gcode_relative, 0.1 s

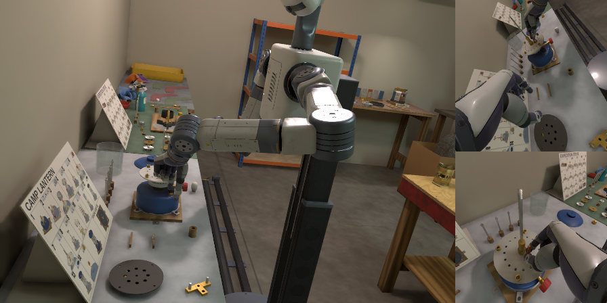R 450 1 992, 45 27 -85, 50 -87 0, 0, tips 15 37 124, 16 53 126, 7 45 63, -10 43 56, -22 42 51. L 446 346 1062, 0 0 -100, -25 97 0, 28, tips 15 -17 124, 15 -76 125, 6 -43 74, -10 -40 66, -22 -39 59. Base. Camera 513 1325 1538, -19 -92 -33, -98 14 15

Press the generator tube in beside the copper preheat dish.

T1 G91 G1 X0.0 Y0.2 Z0.5
